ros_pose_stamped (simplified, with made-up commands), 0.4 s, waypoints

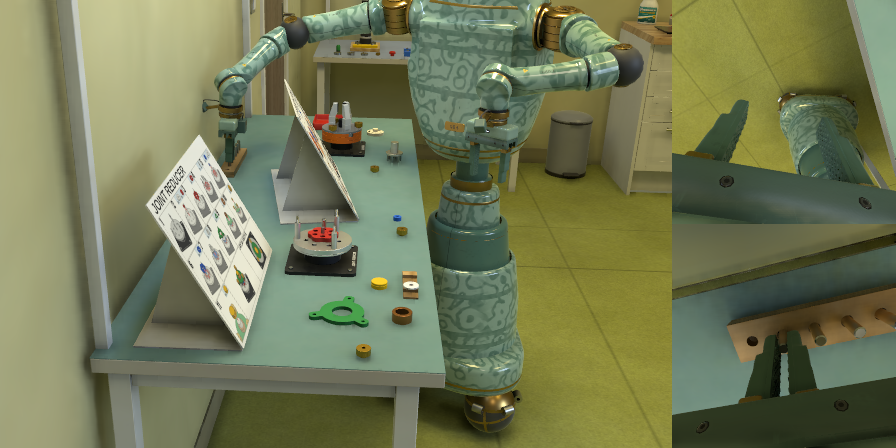R 476 -541 865, 1 -5 -100, -86 -51 2, 9. L 467 236 965, 0 0 -100, -17 -99 0, 66. Base. Camera 2121 893 1538, -78 -51 -37, -55 83 2
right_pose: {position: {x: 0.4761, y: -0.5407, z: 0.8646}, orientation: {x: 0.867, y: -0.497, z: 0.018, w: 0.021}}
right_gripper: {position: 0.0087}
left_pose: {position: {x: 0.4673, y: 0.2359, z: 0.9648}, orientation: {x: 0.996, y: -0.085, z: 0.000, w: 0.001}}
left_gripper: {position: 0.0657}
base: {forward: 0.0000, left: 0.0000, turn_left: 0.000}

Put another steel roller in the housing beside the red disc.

right_pose: {position: {x: 0.4796, y: -0.5365, z: 0.8980}, orientation: {x: 0.867, y: -0.497, z: 0.018, w: 0.021}}
right_gripper: {position: 0.0000}
left_pose: {position: {x: 0.4673, y: 0.2359, z: 0.9647}, orientation: {x: 0.996, y: -0.085, z: 0.000, w: 0.001}}
base: {forward: -0.0001, left: -0.0001, turn_left: 0.000}
